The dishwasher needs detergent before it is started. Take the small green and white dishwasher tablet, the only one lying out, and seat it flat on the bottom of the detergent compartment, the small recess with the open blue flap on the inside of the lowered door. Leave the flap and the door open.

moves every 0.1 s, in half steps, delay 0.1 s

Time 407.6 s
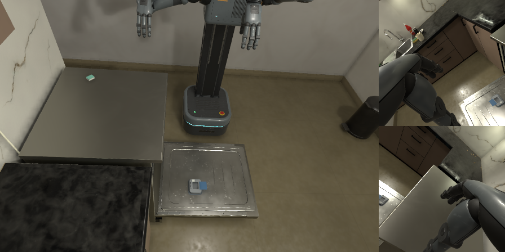C550 R460647527500600500502500400096t517487622i529606624m506607625r482607621e449658616 L570627486500600501498499600096t517513622i529394623m506393625r482393621e646597552

hold
Rm500498500
Rm500481499r501490501
Rm500456486r504458495
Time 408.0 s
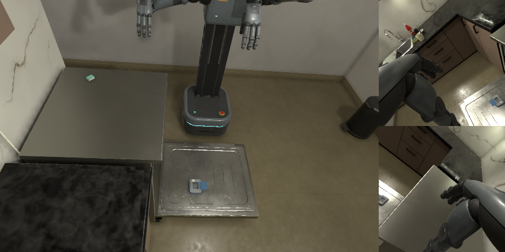C550 R460647527500600500502500400096t517487622i529606624m506602625r482605621e449658616 L570627486500600501498499600096t517513622i529394623m506393625r482393621e646597552

Ri500499500m500445464r505437468
Rm500458457r504449448
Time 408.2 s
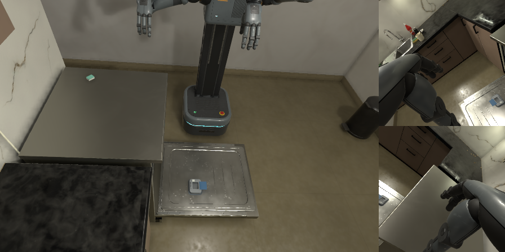C550 R460647527500600500502500400080t517487622i529605624m506562610r486563614e449658616 L570627486500600501498499600096t517513622i529394623m506393625r482393621e646597552

Rm500481469r501477454
Rr500496476
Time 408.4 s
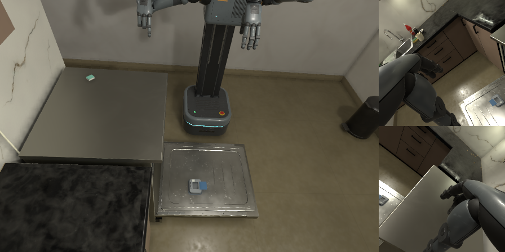C550 R460647527500600500502500400071t517487622i529605624m506544582r487540575e449658616 L570627486500600501498499600096t517513622i529394623m506393625r482393621e646597552

Rm500499494r500500492 L500500500
Ri500499501m500500495
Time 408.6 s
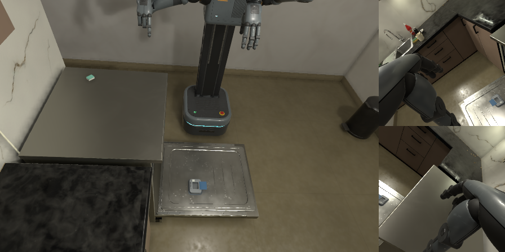C550 R460647527500600500502500400071t517487622i529605624m506544578r487540568e449658616 L570627486500600501498499600096t517513622i529394623m506393625r482393621e646597552

R491506498498510498500t500506502i499489502
R476518495495524497500t500511502i498484500
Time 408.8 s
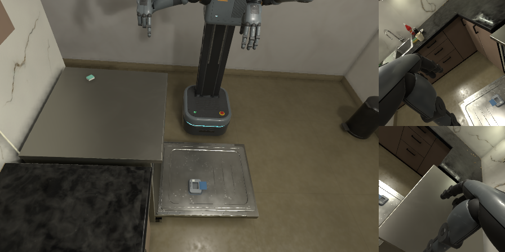C550 R460647527501600500499500400068t517488622i529602625m506544575r487540567e449659617 L570627486500600501498499600096t517513622i529394623m506393625r482393621e646597552

R466526495495532497500t500512501
R462526494495534497500t500511499i499490492
